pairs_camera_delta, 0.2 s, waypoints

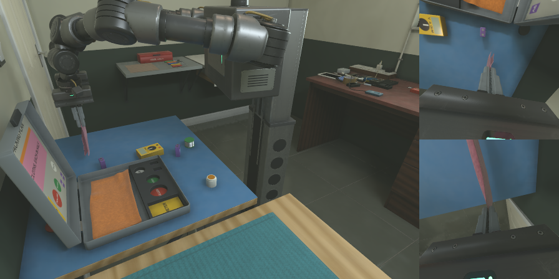R -542 -154 1022, 0 87 49, -89 22 -39, 3. L -442 -57 850, 0 87 49, -90 22 -39, 2. Base. Camera 1329, 0 -87 -49

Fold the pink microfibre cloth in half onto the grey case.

R: position x=+29 y=-17 z=-33 rotation rx=-2.0 ry=-0.2 rz=+0.4 grip=+3 | L: position x=+30 y=-16 z=-34 rotation rx=-0.5 ry=-0.5 rz=+0.9 grip=-2
